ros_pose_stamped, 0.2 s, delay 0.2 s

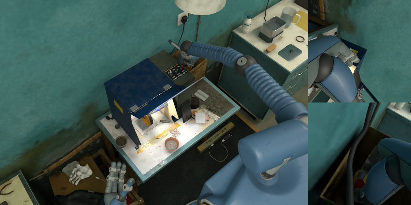R 920 -458 123, 15 27 -95, 15 -96 -24, 15, tips 27 48 197, 29 105 199, 11 72 101, -19 69 90. L 417 359 420, 41 -71 57, -80 1 60, 154, tips 27 18 196, 37 -165 199, 7 -167 200, -22 -169 194. Camera -36 523 1638, 45 -35 -82, -62 -79 -1
right_pose: {position: {x: 0.9198, y: -0.4579, z: 0.1227}, orientation: {x: -0.986, y: -0.065, z: -0.086, w: 0.129}}
right_gripper: {position: 0.0150}
right_thumb: {thumb_x: 0.0272, thumb_y: 0.0478, thumb_z: 0.1975}
right_index: {index_x: 0.0287, index_y: 0.1050, index_z: 0.1994}
right_middle: {middle_x: 0.0113, middle_y: 0.0724, middle_z: 0.1012}
right_ring: {ring_x: -0.0186, ring_y: 0.0686, ring_z: 0.0902}
left_pose: {position: {x: 0.4172, y: 0.3590, z: 0.4203}, orientation: {x: 0.461, y: -0.053, z: 0.531, w: 0.709}}
left_gripper: {position: 0.1536}
left_thumb: {thumb_x: 0.0265, thumb_y: 0.0175, thumb_z: 0.1963}
left_index: {index_x: 0.0366, index_y: -0.1647, index_z: 0.1993}
left_middle: {middle_x: 0.0072, middle_y: -0.1674, middle_z: 0.1999}
left_ring: {ring_x: -0.0219, ring_y: -0.1686, ring_z: 0.1937}

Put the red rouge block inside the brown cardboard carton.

right_pose: {position: {x: 0.9218, y: -0.4567, z: 0.1051}, orientation: {x: -0.986, y: -0.065, z: -0.091, w: 0.125}}
right_gripper: {position: 0.0006}
right_thumb: {thumb_x: 0.0285, thumb_y: 0.0586, thumb_z: 0.1947}
right_index: {index_x: 0.0301, index_y: 0.0940, index_z: 0.1969}
right_middle: {middle_x: 0.0113, middle_y: 0.0725, middle_z: 0.1012}
right_ring: {ring_x: -0.0185, ring_y: 0.0686, ring_z: 0.0901}
left_pose: {position: {x: 0.4171, y: 0.3589, z: 0.4203}, orientation: {x: 0.460, y: -0.054, z: 0.531, w: 0.709}}
left_gripper: {position: 0.1533}
left_thumb: {thumb_x: 0.0264, thumb_y: 0.0173, thumb_z: 0.1964}
left_index: {index_x: 0.0372, index_y: -0.1679, index_z: 0.1984}
left_middle: {middle_x: 0.0072, middle_y: -0.1676, middle_z: 0.1999}
left_ring: {ring_x: -0.0219, ring_y: -0.1687, ring_z: 0.1937}
